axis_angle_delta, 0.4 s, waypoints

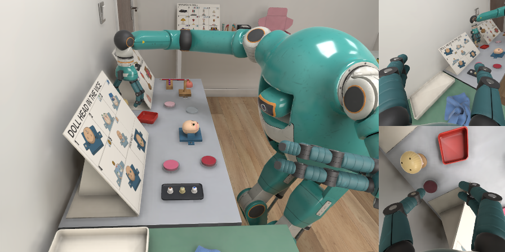R 554 -368 870, 1 -1 -100, -74 68 -1, 65, tips 0 -42 146, 12 40 147, -12 41 147. L 413 411 1118, 62 -79 -7, -73 -54 -41, 126, tips 0 75 145, 12 -74 147, -12 -74 147. Base. Camera 676 667 1346, -30 -81 -50, -94 33 3

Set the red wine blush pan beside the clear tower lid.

right position: 3.1 -1.6 -3.5; rotation: -0.01 -0.08 -1.00 5.2; gripper: 6.6; thumb: 0.0 -0.1 0.0; index: 0.0 0.0 0.0; middle: 0.0 0.0 0.0
left position: 0.0 0.0 0.0
